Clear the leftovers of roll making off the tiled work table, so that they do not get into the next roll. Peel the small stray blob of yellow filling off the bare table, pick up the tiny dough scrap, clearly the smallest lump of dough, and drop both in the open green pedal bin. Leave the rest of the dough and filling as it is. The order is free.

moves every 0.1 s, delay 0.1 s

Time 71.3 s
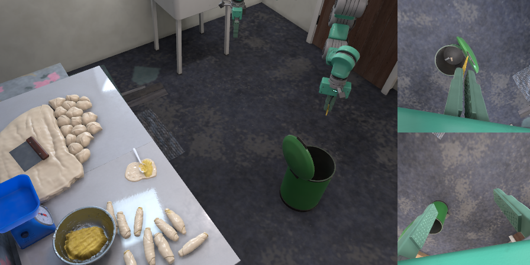C549 R544751645500600500503500600104e623714689 L631758499495599484405500531006e659742588

L513550504498498500500
L513550504498498500500
L514550504
L514551504499499501500
L513551504499498500500
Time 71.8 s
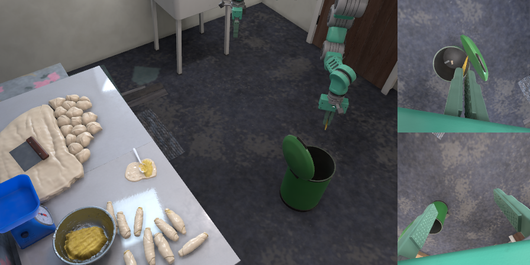C549 R544751645500600500503500600104e623714689 L638785501494598481404500528006e662752600

L513551505499498500500
L513550506500498500500
L513551506
L513550506501499499500
L512550507502499499500
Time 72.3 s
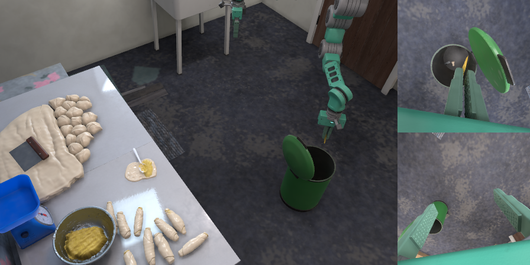C549 R544751645500600500503500600104e623714689 L645812503495598480403500525006e663756609

L512551508503499499500
L512551509503499499500
L511551510504499499500
L510551511504499499500
L509550513504500499500
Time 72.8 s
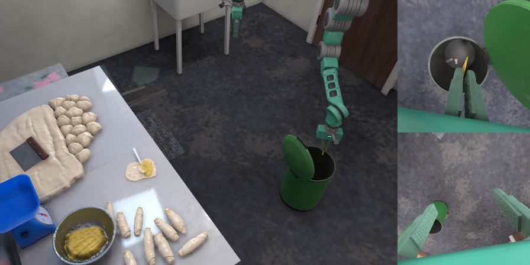C549 R544751645500600500503500600104e623714689 L652840508497599486403500523006e662759609

L509549516505500499500
L509548520505500498500
L508546522505500498500
L507541523504501499500
L506532521503500499500
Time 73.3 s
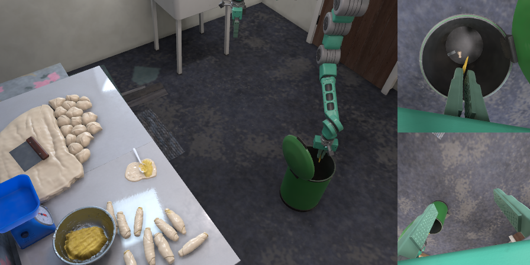C549 R544751645500600500503500600104e623714689 L656866517499600496403500523006e661761605

L504522517503500499500
L502515512502500500540
L501507505501500500540
L501502502500500500540
L500500500500500500540
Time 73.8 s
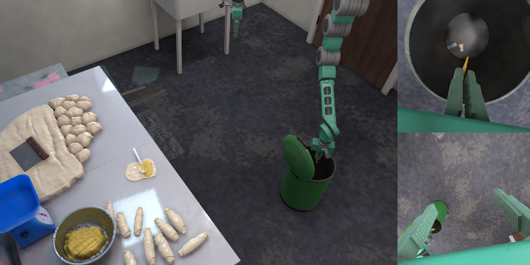C549 R544751645500600500503500600104e623714689 L658877525500600500403500523006e661762604

L500500500500500500540
L500500500500500500536
hold
hold
hold
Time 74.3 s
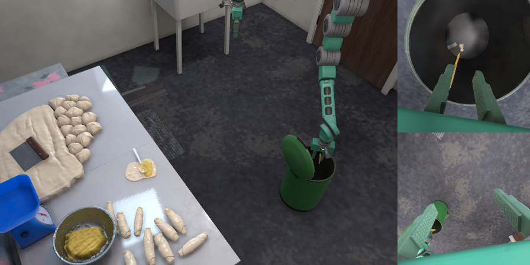C549 R544751645500600500503500600104e623714689 L658878525500600500403500523038e661762604

hold
hold
hold
L497502484500489500500
L494504471500479500500
L494502470499482500500
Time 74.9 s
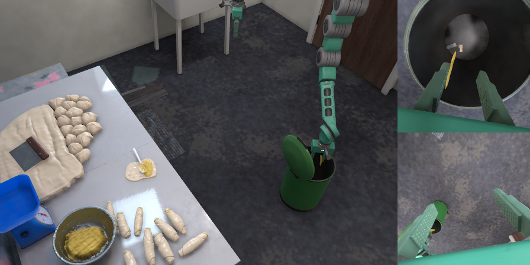C549 R544751645500600500503500600104e623714689 L658879521500600500401500513048e661763602

L497502484500489500500
L499503494501492500500
L499502493500493500500
L498501488499494500500
L498503488500494500500
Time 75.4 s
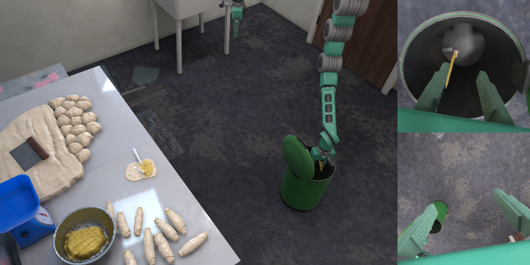C549 R544751645500600500503500600104e623714689 L656879513500600500400500493048e661763592

L499503491500493500500
L501501488500494500500
L507503481500497500500
L512504474
L512502476
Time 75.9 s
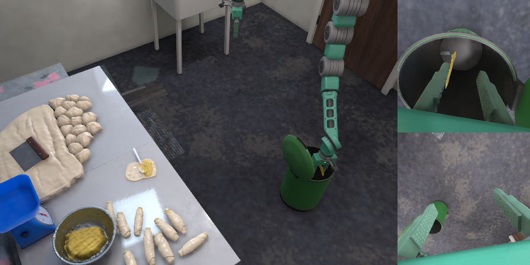C549 R544751645500600500503500600104e623714689 L657881505500600500401500484048e660763583

L510500481
L508500485
L508500485
L509500482
L509499483
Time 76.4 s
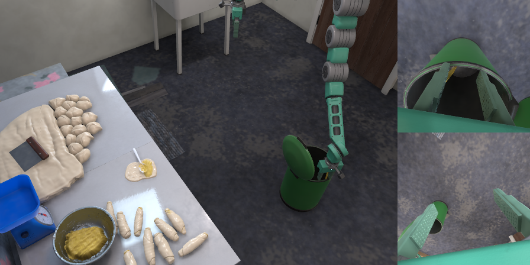C549 R544751645500600500503500600104e623714689 L663882495500600500401500484048e661761571

L505499490
hold
hold
hold
hold
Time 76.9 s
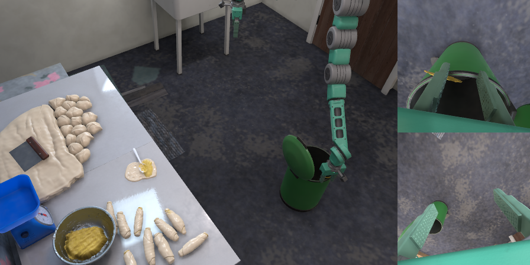C549 R544751645500600500503500600104e623714689 L664882492500600500401500484048e662759565

L498500503
L495500509
L493501513
L492501514
L491500515
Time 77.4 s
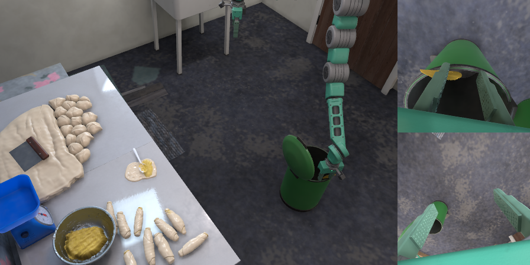C549 R544751645500600500503500600104e623714689 L662882496500600500401500484048e661761571

L490500516
L490500516
L492500514
L495500508
hold
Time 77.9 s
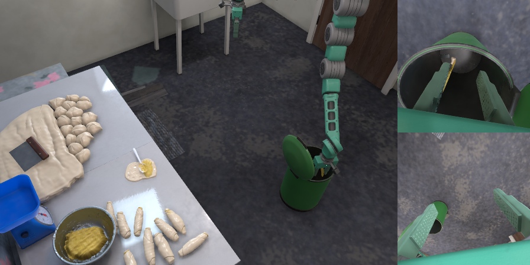C549 R544751645500600500503500600104e623714689 L657881503500600500401500484048e660762579

hold
hold
hold
L504500508494507496500
L508500515489515493500
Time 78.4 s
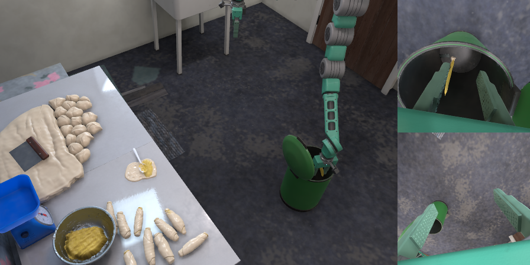C549 R544751645500600500503500600104e623714689 L658881503501600499401500485048e660762579

L510501522487519491500
L511500520486519491500
L511499516485519491500
L512499515486518491500
L515501509492511494500
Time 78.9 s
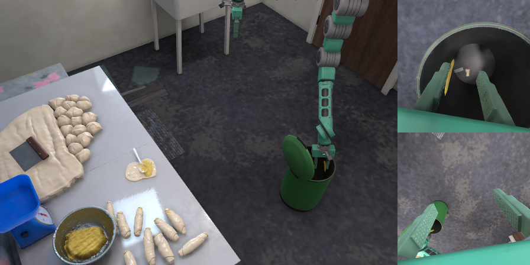C549 R544751645500600500503500600104e623714689 L663881512512595472403517517048e661763603

L519503500497504498500
L520502492
L518501494
L515501498
L513500498
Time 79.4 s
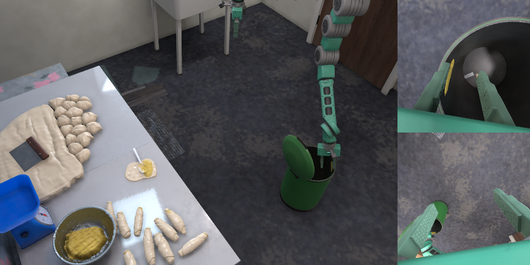C549 R544751645500600500503500600104e623714689 L672882512513593467405521522048e660763607

L512499496
L511499497
L510500498
L508501499
L505500499
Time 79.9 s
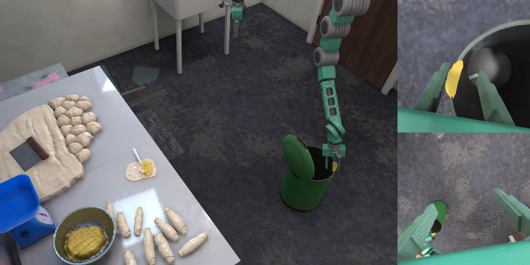C549 R544751645500600500503500600104e623714689 L678882511513593466405521522048e659763605

hold
L500500500
hold
L499500500
L494500501
L489500503
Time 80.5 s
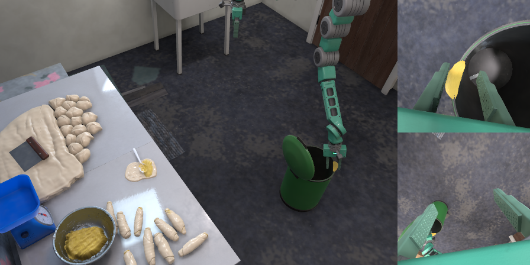C549 R544751645500600500503500600104e623714689 L679882511513593467405521522048e659763604

L484500505
L480500505
L477499505
L476497505
L477495505
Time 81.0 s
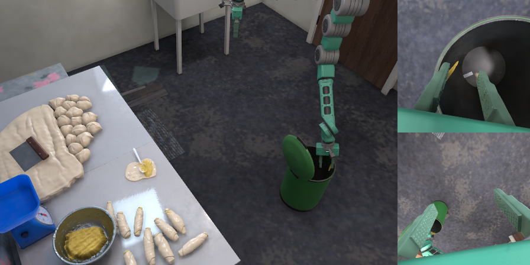C549 R544751645500600500503500600104e623714689 L669882513513593467405521522048e661763607

L480495505
L488497502
hold
L500500500
hold
L500500502501502499500
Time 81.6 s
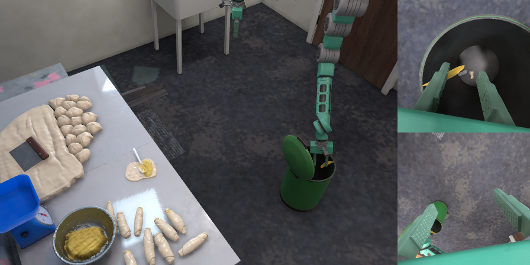C549 R544751645500600500503500600104e623714689 L662880515513593467405521522048e663762610

L498501506503511494500
L497502512505521488500
L496503515507526485500
L496503516507527484500
L497502514507526485500
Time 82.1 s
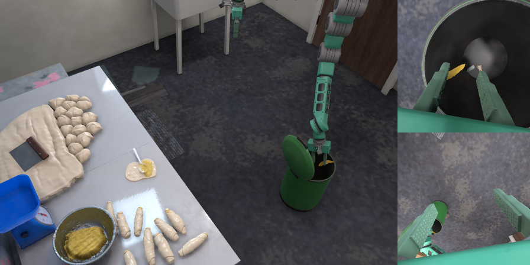C549 R544751645500600500503500600104e623714689 L661881520519593469421534552048e665762611

L497502515507526485500
L496501515507526485500
L496501516507526484500
L496500516506526484500
L496500516506526485500
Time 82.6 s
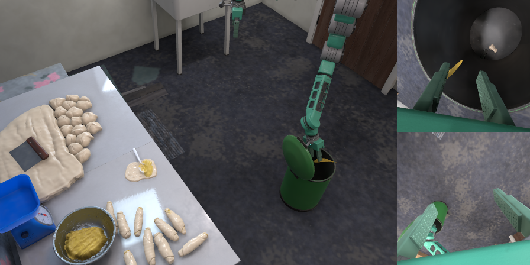C549 R544751645500600500503500600104e623714689 L659881527530590469461541582048e668761612

L496500518507526485500
L496499517507524486500
L497499510504515491500
L499500503501506497500
L500500500
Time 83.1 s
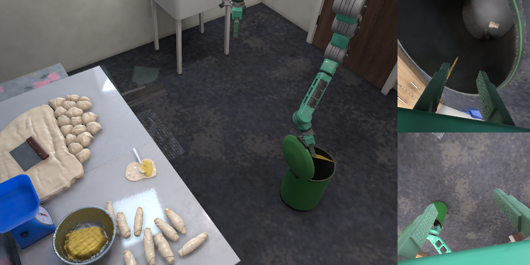C549 R544751645500600500503500600104e623714689 L657881535538585464509536593048e674760612

hold
hold
L504493503504504492500
L509485505507509484500
L511482505508511481500
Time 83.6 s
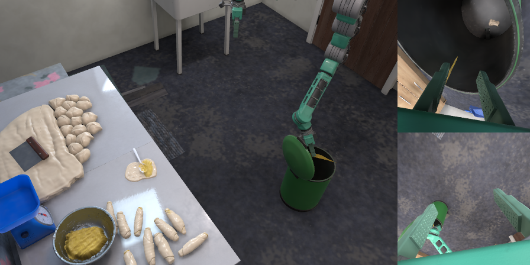C549 R544751645500600500503500600104e623714689 L658880536540584464514533593048e675760612

L513482506508511481500
L513481505508511480500
L511481504507511482500
L498482506505507489500
L486482508
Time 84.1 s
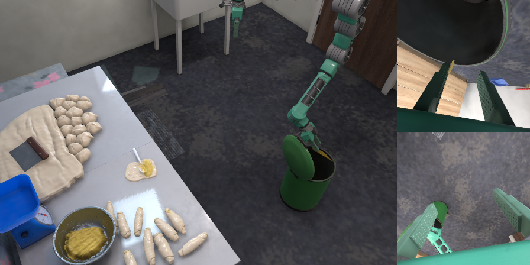C549 R544751645500600500503500600104e623714689 L664870539560572465541510591048e676760609

L486489506500500499500
L494496502
hold
hold
hold
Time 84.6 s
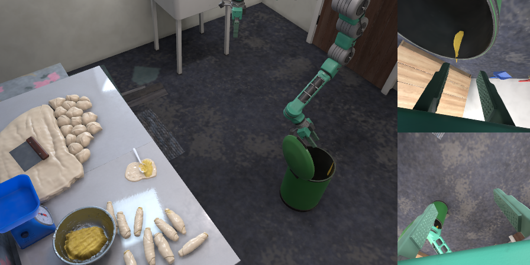C549 R544751645500600500503500600104e623714689 L660865541562570465543507590048e678760608

hold
hold
L500500499
hold
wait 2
L504506494502496506497
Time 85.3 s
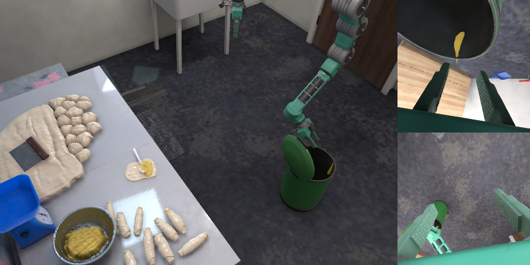C549 R544751645500600500503500600104e623714689 L660865541562570465543507590048e678760608

L508511488505493512500
L511512486506492515500
L510511486505492516500
L510510486505492515500
L509510485505493515500
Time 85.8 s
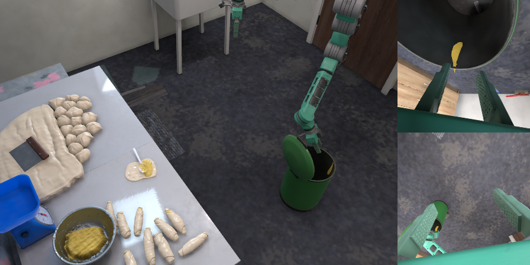C549 R544751645500600500503500600104e623714689 L664871535548585479530507595045e673759613

L509510484505493515500
L509510485505492515500
L509510486505492515500
L509509485505492515500
L509509485505492515500
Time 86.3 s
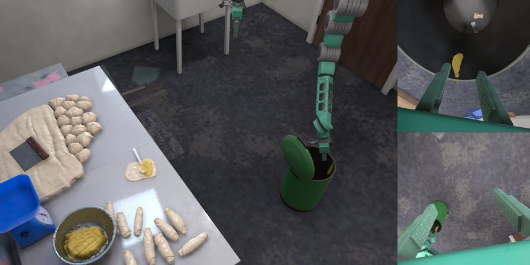C549 R544751645500600500503500600104e623714689 L670877526521598494512503599045e662761607

L509511486505493514500
L509523491503496509500
L509536497
L508541501
L508537500
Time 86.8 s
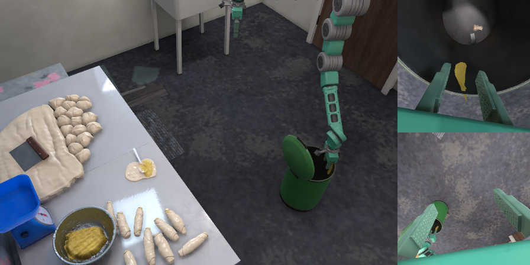C549 R544751645500600500503500600104e623714689 L674891522508600500506500600045e661763591

L508528499
L507521499
L506513500
L504507501
hold
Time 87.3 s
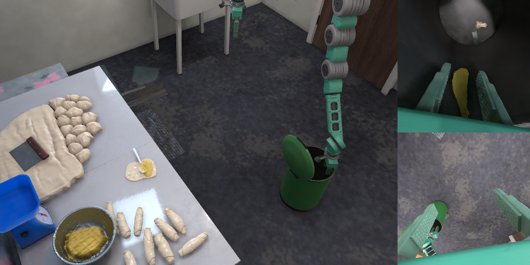C549 R544751645500600500503500600104e623714689 L678901521508600499506500600045e663763579

hold
L500500500
hold
L501500499500500500489
L502500498
L504499497500501500479
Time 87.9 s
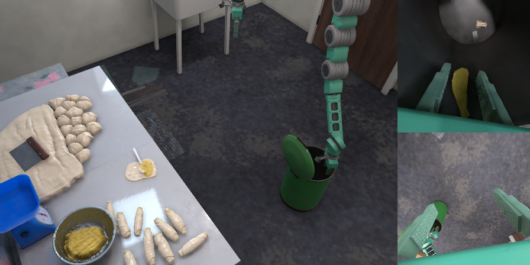C549 R544751645500600500503500600104e623714689 L678901521508600499506500600045e663763579

L504499498
L503500500500501500476
hold
L501500500
L502500499
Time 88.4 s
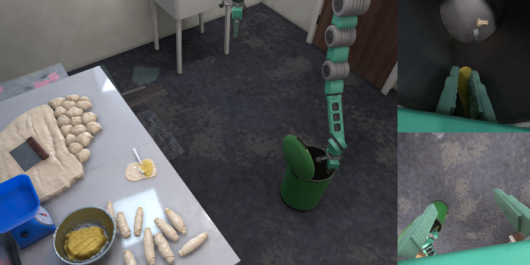C549 R544751645500600500503500600104e623714689 L680901521508600499507500600016e664763578

hold
L501500500
L501500500500500500494
L501500500
hold
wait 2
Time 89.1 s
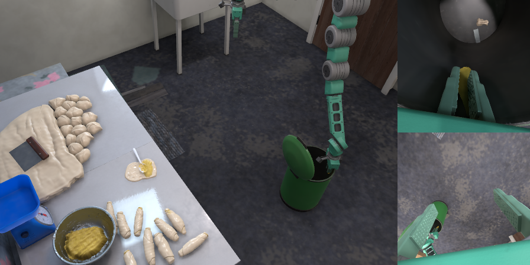C549 R544751645500600500503500600104e623714689 L680901520508600499507500600016e664763577

hold
L501499499
L501496499
L500492500
L499487500
